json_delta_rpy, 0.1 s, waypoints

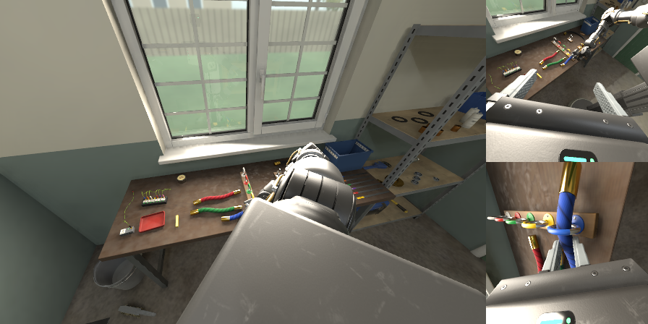R 297 -547 56, 30 -50 -81, -70 47 -54, 23. L 552 41 543, -23 -84 -49, -97 23 5, 110. Camera 91 -75 834, 36 -67 -64, -88 -48 0

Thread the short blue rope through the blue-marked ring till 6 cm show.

{"right": {"position": {"x": -4.1, "y": -3.2, "z": -0.6}, "rotation": {"roll": -0.3, "pitch": 0.2, "yaw": 0.0}, "grip": 0.00}, "left": {"position": {"x": 0.1, "y": 0.4, "z": -0.3}}}
